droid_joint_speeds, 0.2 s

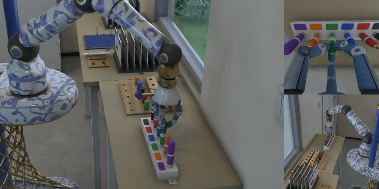R joints 3 46 -17 74 14 63 -104, 606 -126 120, -1 0 -100, 13 99 0, 11, tips 0 -12 145, 12 7 146, -12 7 146. Torso joints 509. Base. Camera 758 -1243 867, -18 85 -49, 98 22 3

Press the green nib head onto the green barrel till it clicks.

[0.00, 0.00, 0.00, -0.01, 0.00, 0.00, 0.00, 1.00, 0.000, 0.000, 0.000, 0.000, 0.000, 0.000, 0.000, 0.000, 0.000, 0.000, 0.000, 0.000, 0.00]
